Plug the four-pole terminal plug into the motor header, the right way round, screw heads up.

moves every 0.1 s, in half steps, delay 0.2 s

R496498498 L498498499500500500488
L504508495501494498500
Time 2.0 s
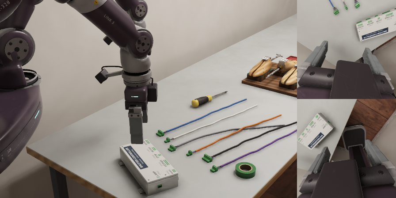C526 R490627475500600500490500401094e444526447 L486631564499600500490499400094e448521539

L515526492502486496476
L527544486503478495500
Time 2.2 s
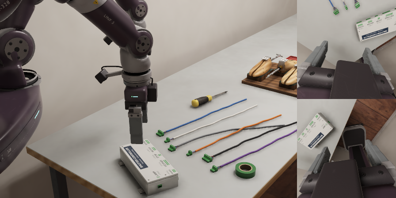C526 R490627475500600500490500401094e444526447 L487632564500600500492500400082e449522540

L536558484502472492489
L539566483503468490500
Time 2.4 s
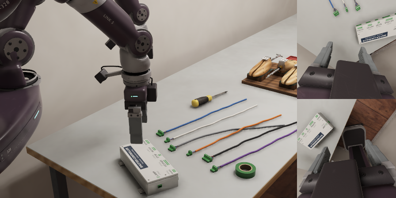C526 R490627475500600500490500401094e444526447 L490637563501600501500501400070e452525540

L542568483503468490488
L542566483503468490500
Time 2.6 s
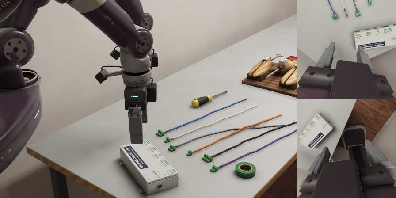C526 R490627475500600500490500401094e444526447 L495645561504600502512501401059e457530541

L542566483503466490488
R499498497 L540568482503466490500
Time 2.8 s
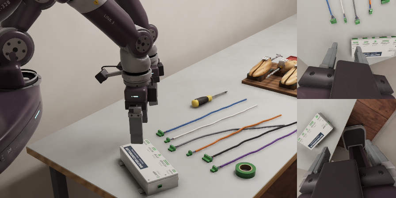C526 R490627475500600500490500401094e444526447 L499653560506600503524502403047e462536541

L540568482503468490500
L539568483503468490500
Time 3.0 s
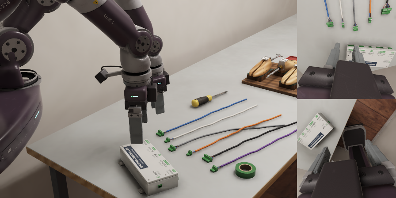C526 R490627475500600500490500401094e444526447 L504660558509599505537502407035e466543540

L538570485505466489500
L534566490504470491500
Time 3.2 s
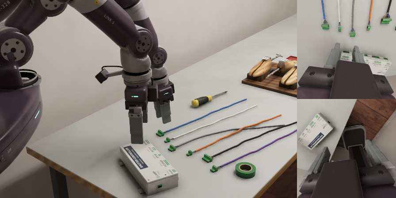C526 R490627475500600500490500401094e444526447 L509668556511599507548501412035e471550539

L526558493502480492500
L514542498501488494500
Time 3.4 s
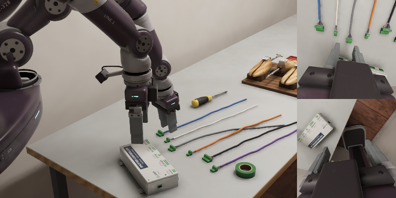C526 R490627475500600500490500401094e444526447 L513676555512599510558501419035e474558538

L506524501
L503512499
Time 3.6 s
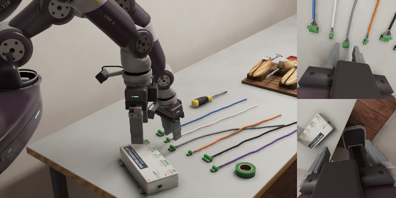C526 R490627475500600500490500401094e444526447 L514682555514598511562500422035e475563537

hold
L498500499
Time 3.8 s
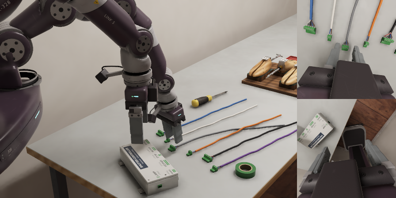C526 R490627475500600500490500401094e444526447 L515683555514598511563500422035e476565537

hold
hold
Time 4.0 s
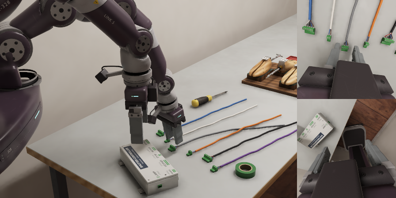C526 R490627475500600500490500401094e444526447 L515684555514598511562500422035e476565537

hold
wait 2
L495496496
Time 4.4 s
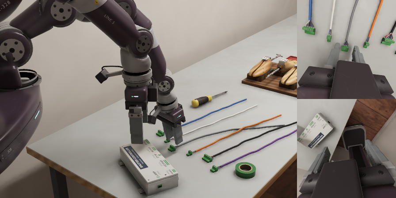C526 R490627475500600500490500401094e444526447 L515684555514598511562500422035e476565538

L495494496
hold
hold
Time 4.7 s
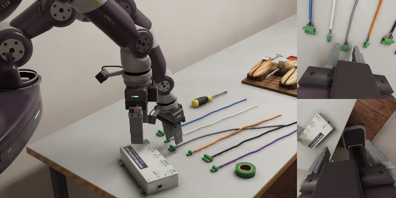C526 R490627475500600500490500401094e444526447 L515683555514598511562500422035e475565537

L498500499
L501512503
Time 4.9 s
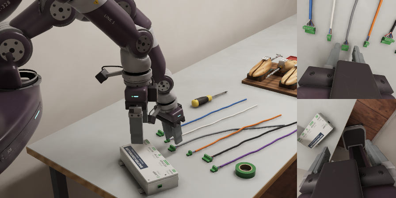C526 R490627475500600500490500401094e444526447 L515683555514598511562500422035e475565537

L502524505502500501500
L503530504
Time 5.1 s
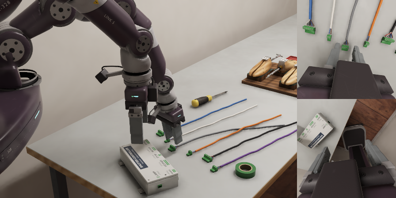C526 R490627475500600500490500401094e444526447 L515684555514598511562500422035e476566538

L503528504
L501518503
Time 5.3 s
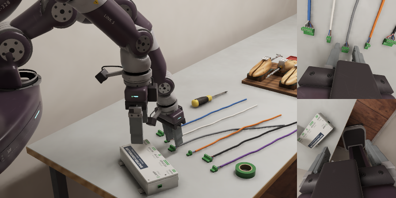C526 R490627475500600500490500401094e444526447 L515687556514598512562501422035e476570538

L500510500
hold
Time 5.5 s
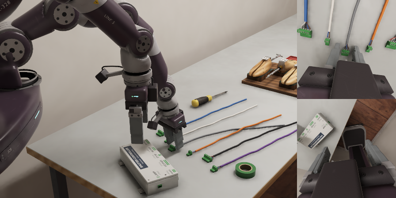C526 R490627475500600500490500401094e444526447 L516691556513598512562501422035e477572538

hold
hold
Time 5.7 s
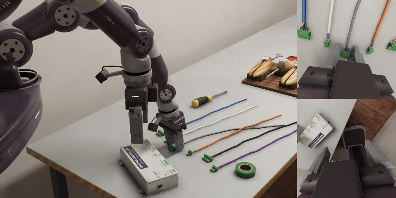C526 R490627475500600500490500401094e444526447 L516692556514598512562501422035e477573538

L496498498501500498465
hold
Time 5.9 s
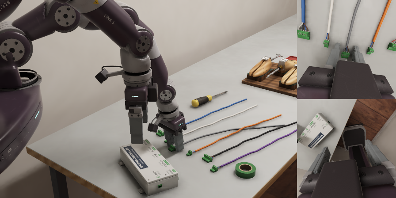C526 R490627475500600500490500401094e444526447 L516691556514598512562501422035e477573538

L498498499500500500500
L498498499
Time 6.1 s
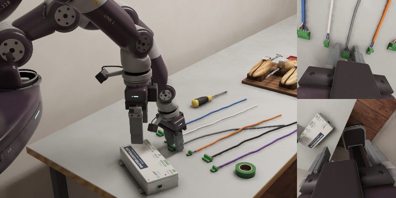C526 R490627475500600500490500401094e444526447 L516691556515598512562500422020e476573538

hold
hold
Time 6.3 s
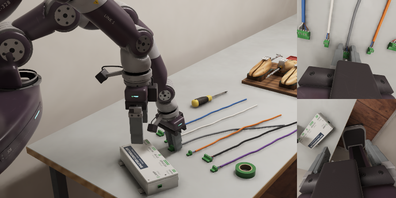C526 R490627475500600500490500401094e444526447 L516692556514598512562501422020e477573538

L495480493500504500500
L491462482500508500500
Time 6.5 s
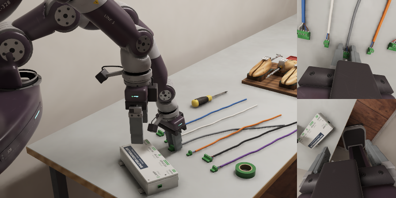C526 R490627475500600500490500401094e444526447 L516692556514598512562501422020e477573538

L485464457500518500500
L480476437500528500500
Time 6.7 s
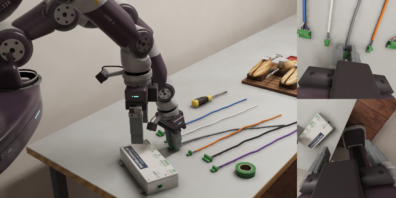C526 R490627475500600500490500401094e444526447 L515688555515598512560500420020e476569537

L472490438500528500500
L469502449500522500500
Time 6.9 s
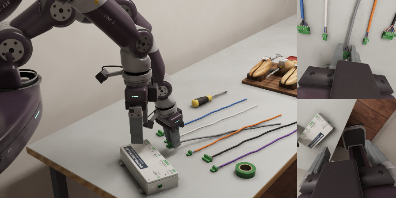C526 R490627475500600500490500401094e444526447 L513685548516598510551501414020e476565534

L473506469500512500500
L480504486
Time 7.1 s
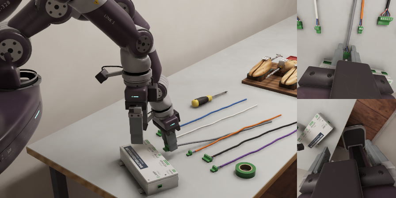C526 R490627475500600500490500401094e444526447 L510685543517598509543501410020e474564531

L486500491
L494498495
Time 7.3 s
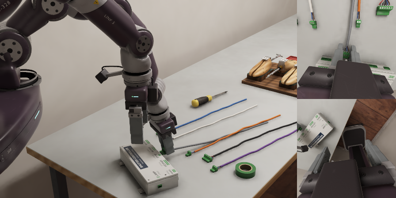C526 R490627475500600500490500401094e444526447 L508686541517598509542501409020e472564530

hold
hold
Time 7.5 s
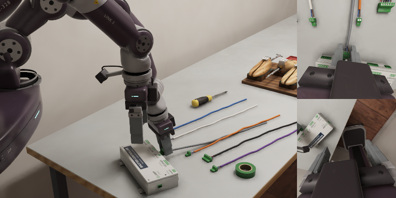C526 R490627475500600500490500401094e444526447 L507686541517598509542501409020e472564530

L491500496500502500500
L486500493499502497500
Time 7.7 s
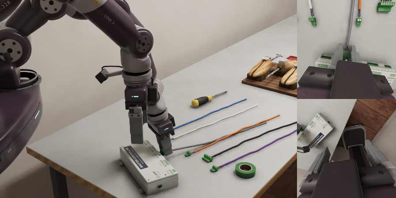C526 R490627475500600500490500401094e444526447 L507686541517598509542501409020e472564530

L487498494
R496498498 L491498496
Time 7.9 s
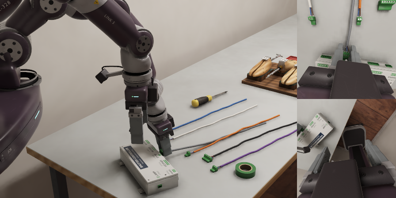C526 R490627475500600500490500401094e444526447 L506686540518598508541500409020e471565529

L491500496499500502500
L487500494
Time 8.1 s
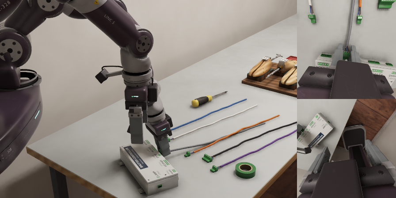C526 R490627475500600500490500401094e444526447 L506686540519598508541500409020e470565529

hold
hold
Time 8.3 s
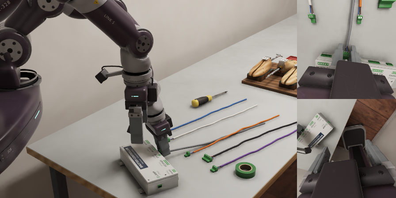C526 R490627476500600500490500401094e444526447 L505686540518598508541500409020e470565529

hold
hold
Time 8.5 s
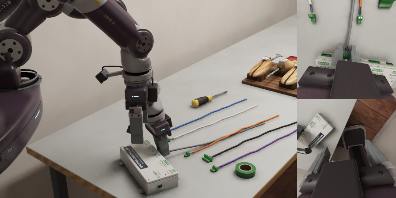C526 R490627475500600500490500401094e444526447 L505686540518598508541500409020e470565529

L486502493498500504500
L482504491
L477506489498500504500
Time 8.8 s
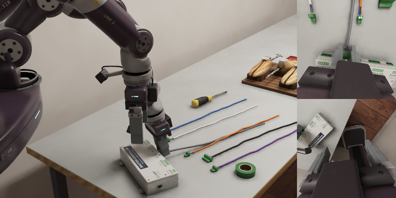C526 R490627476500600500490500401094e444526447 L505686540518598508541500409020e470564529

L473506487497500505500
L471508486
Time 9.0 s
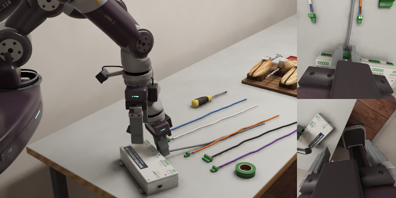C526 R490627476500600500490500401094e444526447 L505686540518598508541500409020e469564529

L469508485
L469508485
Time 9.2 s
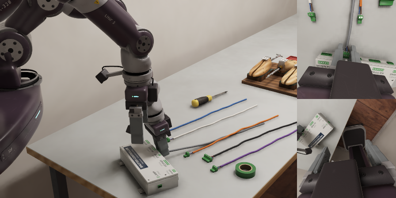C526 R490627476500600500490500401094e444526447 L505686540518598508541500409020e469564529

L477506489
L484504492498498504500
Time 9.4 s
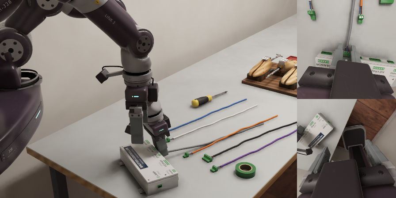C526 R490627476500600500490500401094e444526447 L504686540518598508541500409020e469564529

L491500496500498500500
L496498498
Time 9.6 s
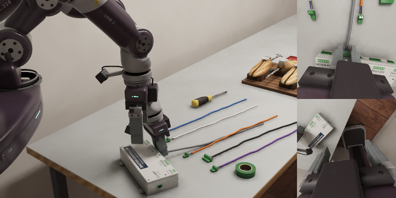C526 R490627476500600500490500401094e444526447 L504686540518598508541500409020e469564529

L502496501500500500500
hold
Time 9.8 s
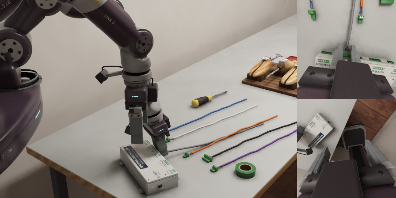C526 R490627475500600500490500401094e444526447 L504686540518598508542500409020e468565529

hold
hold
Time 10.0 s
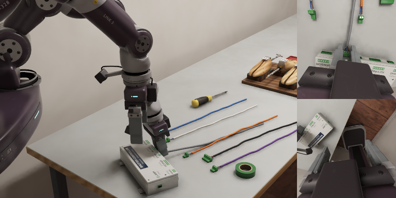C526 R490627475500600500490500401094e444526447 L504686540518598508542500409020e469564529

hold
L499496497501500498522
L497492496501500498526
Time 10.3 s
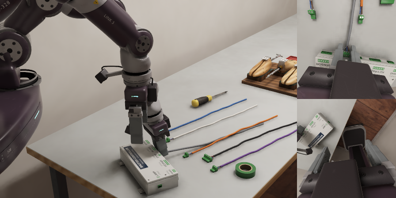C526 R490627475500600500490500401094e444526447 L504686540518598508542500409020e469564529

L497480496
L499464497501500498519
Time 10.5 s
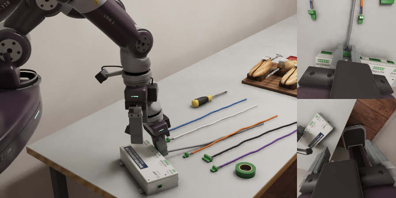C526 R490627476500600500490500401094e444526447 L504686539518598508542500409045e468564529

L497446496
L495432497502500501515
